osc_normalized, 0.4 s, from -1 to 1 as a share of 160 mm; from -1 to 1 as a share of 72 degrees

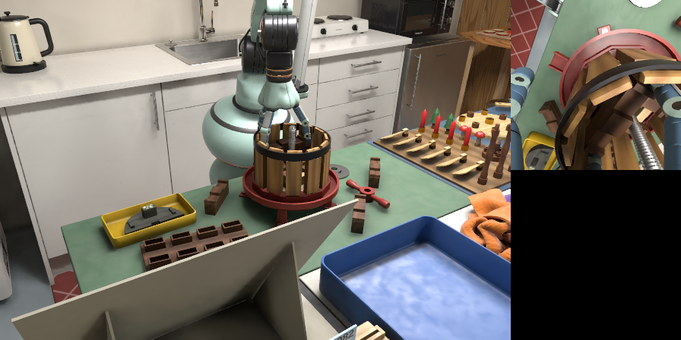R 353 -206 145, 1 0 -100, 100 -5 1, 129, tips 0 -82 147, 60 32 151, -60 32 151. Base. Camera 1138 -778 576, -74 48 -47, 54 84 -1

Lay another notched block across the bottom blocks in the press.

[-0.003, 0.004, -0.014, 0.000, 0.000, 0.000, -0.61, 0.000, 0.000, 0.000, 0.000, 0.000, 0.000, 0.000, 0.000, 0.000, 0.000, 0.000, 0.000]
